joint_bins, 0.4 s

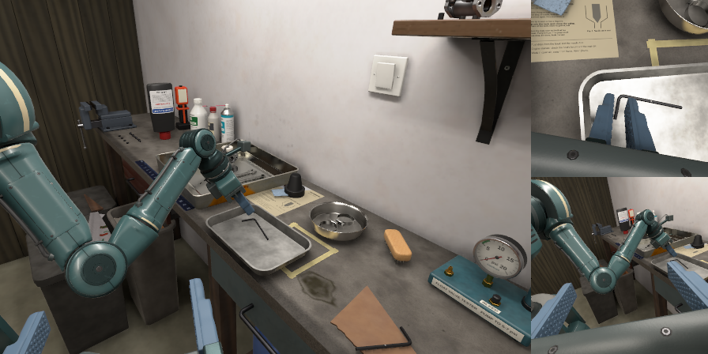R joints 31 28 -20 104 -58 83 -59, 385 -59 235, -31 95 -7, 95 31 2, 110. L joints 33 -16 48 115 -19 -96 145, 459 430 51, 50 19 -85, 36 -93 1, 15. Torso joints 457. Camera 497 -241 445, 1 91 -42, 100 0 3

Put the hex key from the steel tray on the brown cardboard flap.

128 128 128 128 128 128 128 255 121 126 130 121 134 140 130 34 127
